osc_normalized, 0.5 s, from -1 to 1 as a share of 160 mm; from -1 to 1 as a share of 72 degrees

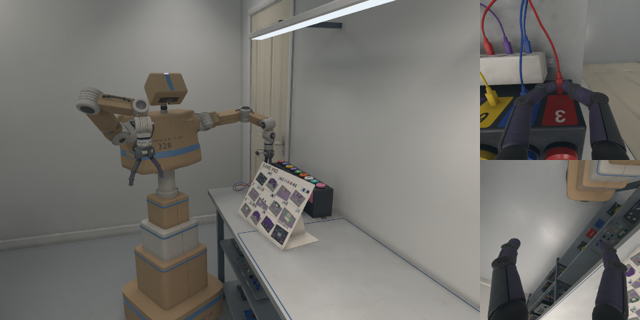R 338 -319 270, 0 0 -100, 0 100 0, 126, tips 0 -74 146, 0 74 147. L 309 563 105, 0 0 -100, -86 50 0, 4, tips 0 10 145, 0 -10 145. Base. Camera 1548 -1019 699, -66 71 -25, 73 68 0

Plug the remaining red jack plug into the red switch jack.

[0.000, 0.000, 0.000, 0.000, 0.000, 0.000, -1.00, 0.000, 0.000, 0.000, 0.000, 0.000, 0.000, 0.025, 0.029, -0.001, 0.000, 0.000, 0.000, 1.00, 0.000, 0.000, 0.000, 0.000, 0.000, 0.000, 0.000, 0.000, 0.000]
